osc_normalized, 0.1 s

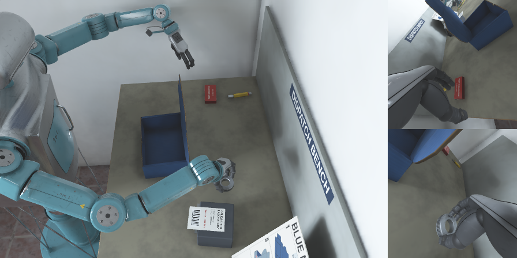R 680 -218 59, 19 -14 -97, 59 80 0, 49, tips 15 15 125, 22 79 125, 4 79 125. L 622 358 143, 19 7 -98, -43 90 -2, 62, tips 15 -8 124, 21 -86 126, 4 -85 125. Base. Camera 514 -794 1046, 8 64 -76, 99 -16 -3

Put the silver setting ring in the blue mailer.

[-0.069, -0.035, 0.104, -0.001, -0.001, 0.069, 0.27, 0.000, 0.000, 0.000, 0.000, 0.000, 0.000, 0.000, 0.000, 0.000, 0.000, 0.000, 0.000, 0.000, 0.000, 0.000, -0.31, 0.000, 0.000, 0.000, 0.000, 0.000, 0.000, 0.000, 0.000, 0.000, 0.000, 0.000, 0.000]
